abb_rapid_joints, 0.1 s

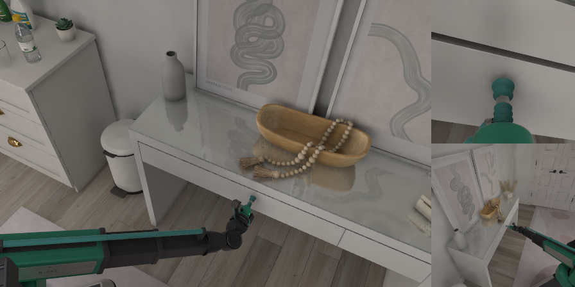R joints 89 65 141 141 113 -49 28, 202 -829 55, 71 -71 0, -62 -62 47, 0. Torso joints 468. Camera -513 -461 1261, 63 -20 -75, -30 -95 0
MoveAbsJ [88.7,65.4,140.8,140.9,113.4,-48.8,28.5], vmax, fine, tool0;
g_MoveTo 0.0;
Set_torso [467.9];

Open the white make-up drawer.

MoveAbsJ [88.2,65.6,143.8,143.8,113.7,-48.2,28.4], vmax, fine, tool0;
